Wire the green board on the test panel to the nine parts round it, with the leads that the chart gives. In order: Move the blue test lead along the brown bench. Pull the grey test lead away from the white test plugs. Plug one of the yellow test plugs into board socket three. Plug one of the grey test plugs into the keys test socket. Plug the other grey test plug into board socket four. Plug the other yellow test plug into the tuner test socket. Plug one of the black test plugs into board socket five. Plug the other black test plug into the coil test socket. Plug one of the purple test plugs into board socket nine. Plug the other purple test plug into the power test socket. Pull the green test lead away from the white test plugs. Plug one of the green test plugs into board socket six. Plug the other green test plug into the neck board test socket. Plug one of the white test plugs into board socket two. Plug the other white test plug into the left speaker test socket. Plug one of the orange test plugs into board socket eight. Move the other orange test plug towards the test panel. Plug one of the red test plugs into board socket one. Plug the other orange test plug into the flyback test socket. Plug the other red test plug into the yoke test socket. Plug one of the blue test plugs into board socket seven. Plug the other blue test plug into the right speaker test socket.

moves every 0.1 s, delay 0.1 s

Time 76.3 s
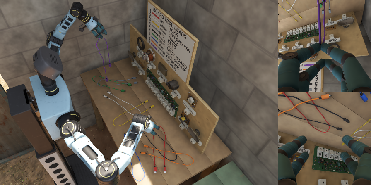C549 R511782428525589539415500553066t518459631i519541631m481541631r481459631e464730338 L438712561558581508486500599000t519499630i519486630m481496633r481506632e356726562

L501501490
L502502486500501501500
L504503481500501502500
L505504477500502502500
L506505471500502502500
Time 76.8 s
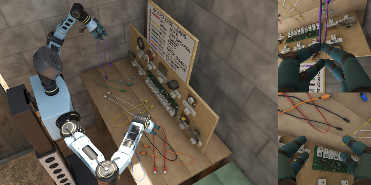C549 R511782428525589539415500553066t518459631i519541631m481541631r481459631e464730338 L439713557558581508487500599000t519499630i519486630m481496633r481506632e357726562

L507506466499503502500
L509508461499503503500
L510509457499503504500
L512510452499503504500
L513510447499504504500e527492498
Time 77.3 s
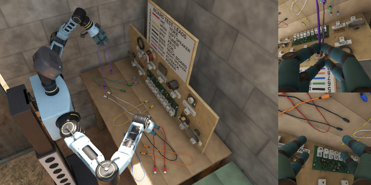C549 R511782428525589539415500553066t518459631i519541631m481541631r481459631e464730338 L442716544555583506490500600000t519499630i519486630m481496633r481506632e363725562

L513511443499504504500e528487496
L513512441500504505500e532485494
L513512440500504505500e534483492
L513512440500505505500e535481489
L513513443499505505500e535484488
